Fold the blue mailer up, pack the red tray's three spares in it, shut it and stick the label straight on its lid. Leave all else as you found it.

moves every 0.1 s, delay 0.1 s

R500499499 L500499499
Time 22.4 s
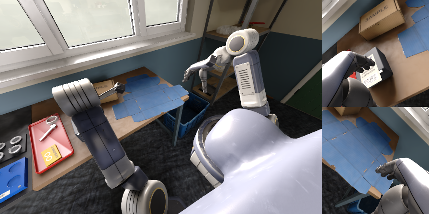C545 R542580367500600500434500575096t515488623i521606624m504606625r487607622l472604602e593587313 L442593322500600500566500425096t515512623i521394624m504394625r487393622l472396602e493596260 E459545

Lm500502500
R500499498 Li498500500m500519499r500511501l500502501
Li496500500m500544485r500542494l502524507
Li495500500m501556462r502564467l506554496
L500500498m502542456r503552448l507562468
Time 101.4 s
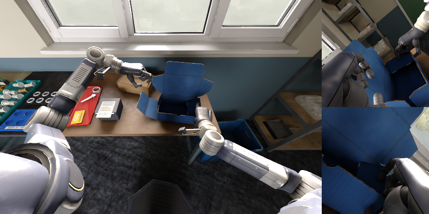C550 R550630344506586551509449585037t515514614i515587613m506544568r490541561l479540555e614604257 L483594364547588500412547501017t517476606i517431607m506457574r490460566l479461559e406586303 E510550

hold
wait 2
L502499498
hold
hold
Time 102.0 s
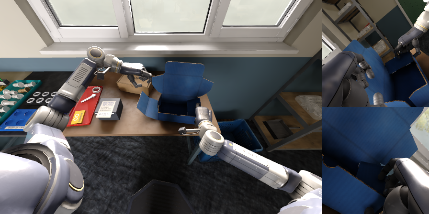C550 R550630344506586551509449585037t515514614i515587613m506544568r490541561l479540555e614604257 L483594364547588500412547501017t517476606i517431607m506457574r490460566l479461559e406586303 E510550

hold
Lt500501501i500498503m500500501
Lt500507510i500490512m499498514
Lt500519517i501476517m498488534
L501499499t500529515i505469513m499458547
Lt499528508i506478506m501445536
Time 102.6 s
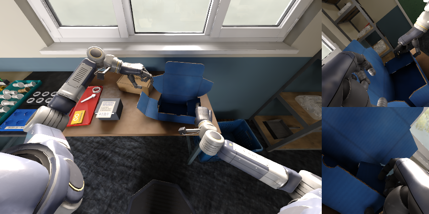C550 R550630344506586551509449585037t515514614i515587613m506544568r490541561l479540555e614604257 L483594364547588500412547501052t518493623i518407625m505445609r490460566l479461559e406586303 E510550

Lt499519501m502450517
Lt498508499i503496499m502472502
Lt498503499
Lt499497501i501499500m500500499
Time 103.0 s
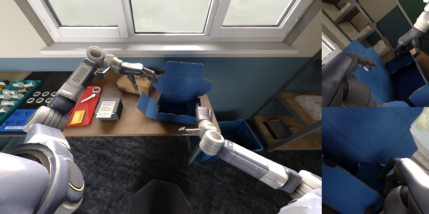C550 R550630344506586551509449585037t515514614i515587613m506544568r490541561l479540555e614604257 L483594364547588500412547501096t516512623i523397625m507395625r490460566l479461559e406586303 E510550

Rm500500501 L499502500500501500500t499489501i500508500m500511500
Rm500500502r500500501 L495506501t500488501i500511500m500513500
Rl500500501 L489513504500502500500t500488500i500511500m500513500
L482520507500504501500t500490500i500511500m500512501
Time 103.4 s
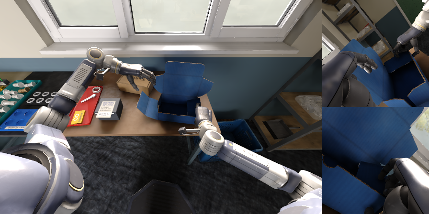C550 R550630344506586551509449585037t515514614i515587613m506544569r490541562l478540556e614604257 L479598365547588498412547503074t515498624i524408625m507409625r490460566l479461559e406587303 E510550

L479523508500505501500t500488500i500512500m500512500
L478524508500505501500t500493500i500503500m500503500r500500499e504499504
L478524508500505501500t501480498i500508499m500508498r500500497l500500498e504496506
L478523508500505501500t500500499i500501500m500501500r500500499l500500501
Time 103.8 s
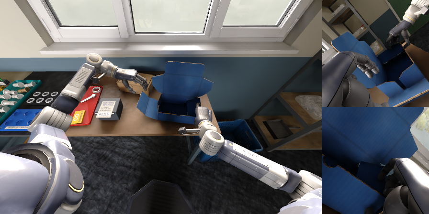C550 R550630344506586551510449585037t515514614i515587613m506544569r490541562l478540556e614604257 L470607368546589495412546509055t515487624i524416625m507417625r490460565l479461559e408587304 E510550

L478523508500505501500t501487499i500510500m500509499r500500499l500500499
L478524508501505501500t499506501i500501500m500500501r500500502l500500501
L482523507501505501500r500500501
L487521506500504501500i500497500
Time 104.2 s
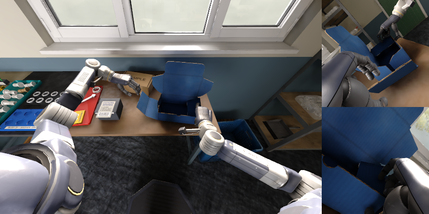C550 R550630344506586551510449585037t515514614i515587613m506544569r490541562l478540556e614604257 L461618372545589492412546516047t515484625i524422625m507421625r490460566l479461559e412585308 E510550

L493519504499503499500t500503500m500498500
L500518502499502498500
L507516500499501497500
L512514498499500496500
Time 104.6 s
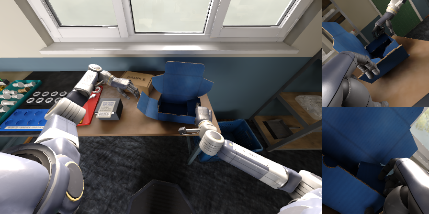C550 R550630344506586551510449585037t514514614i515587613m506544569r490541562l478540556e614604257 L461626373548587489415549518052t515487625i524420625m507420625r490460566l478461559e419586312 E510550

L515509497499499495500
L517504496499498494500
L519498495499497494500e496511492
L520492494499496494500
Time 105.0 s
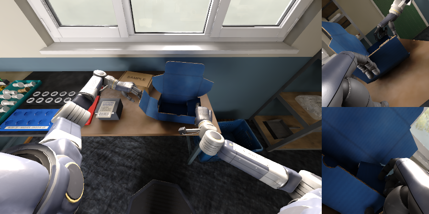C550 R550630344506586551510449585037t515514614i515587613m506544569r490541562l478540556e614604257 L467628372555583490419556515052t515487625i524420625m507420625r490460566l478461559e419591310 E510550

L521488493499496494500
L522486493499496493500
L522487493499495493500
L522488492499494494500
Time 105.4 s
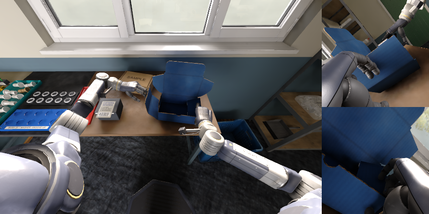C550 R550630344506586551510449585037t515514614i515587613m506544569r490541562l478540556e614604257 L478622369564576493424565508052t515487625i524420625m506420625r490460566l478461559e416598304 E510550

L523490491500494495500
L524493491500494495500e497516483
Ri501490499 L525495491500493496500e498515485
L526497491500494497500e500514487
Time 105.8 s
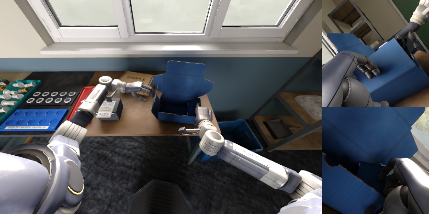C550 R550630344506586551510449586036t514514614i515586613m506544569r490541562l478540556e614604257 L487619366569572499428569501052t515487625i523421625m507420625r490460566l478461559e415605297 E510550

L526498492500496499500
L527501494500498502500i501498500
Rt501502499 L527504496500500507500
L526508496500501512500
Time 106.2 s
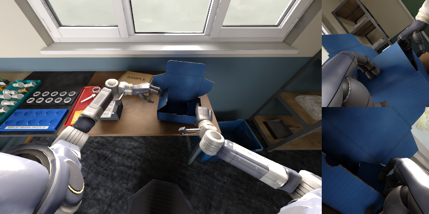C550 R550630344506586550510449586036t514514614i515585613m506544569r490541562l478540556e614604257 L498619364567575501425567499052t515487625i524420625m507420625r490460566l478461559e417607296 E510550

L520512497501503512500
L514516497501506509500i500499500
L508515498500506506500
L504511498500506503500i499500500
